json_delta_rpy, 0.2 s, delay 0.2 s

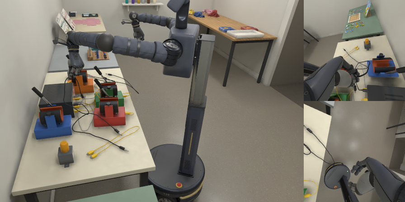R 441 -372 1132, -24 63 -74, -14 -78 -62, 28, tips 15 25 124, 24 68 126, 6 68 125, -10 40 66, -22 39 60. L 629 308 1122, 32 9 -94, 80 -56 22, 0, tips 15 -39 126, 24 -52 126, 7 -52 126, -10 -43 56, -22 -42 51. Base. Camera -131 1376 1711, 20 -83 -52, -96 -26 4

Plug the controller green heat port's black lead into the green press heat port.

{}
